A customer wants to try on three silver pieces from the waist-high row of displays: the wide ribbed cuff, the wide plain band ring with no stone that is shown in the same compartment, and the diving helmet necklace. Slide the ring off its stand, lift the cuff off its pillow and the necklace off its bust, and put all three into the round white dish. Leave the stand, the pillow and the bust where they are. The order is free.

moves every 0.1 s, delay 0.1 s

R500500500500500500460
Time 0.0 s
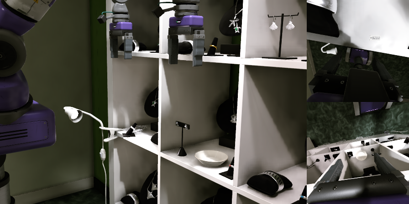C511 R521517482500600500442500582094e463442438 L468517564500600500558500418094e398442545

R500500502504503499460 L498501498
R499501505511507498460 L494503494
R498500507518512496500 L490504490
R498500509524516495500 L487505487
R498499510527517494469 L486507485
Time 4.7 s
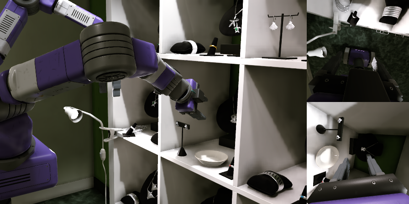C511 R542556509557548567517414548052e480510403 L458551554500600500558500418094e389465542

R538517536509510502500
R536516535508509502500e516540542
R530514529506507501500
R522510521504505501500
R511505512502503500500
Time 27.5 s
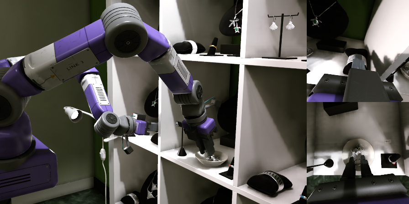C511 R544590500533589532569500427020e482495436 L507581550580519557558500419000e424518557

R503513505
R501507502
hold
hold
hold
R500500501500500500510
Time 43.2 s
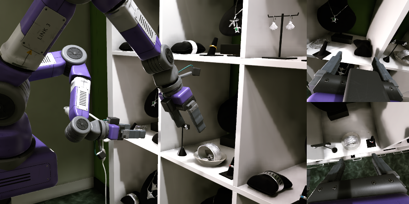C511 R527563483544586525557495418082e458467428 L484583542580518557558500419094e423520559

hold
hold
hold
hold
hold
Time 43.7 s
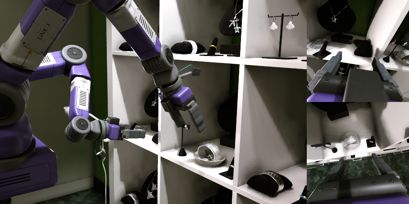C511 R527563483544586525558494418082e458467428 L484583542580518557558500419094e423520559

done
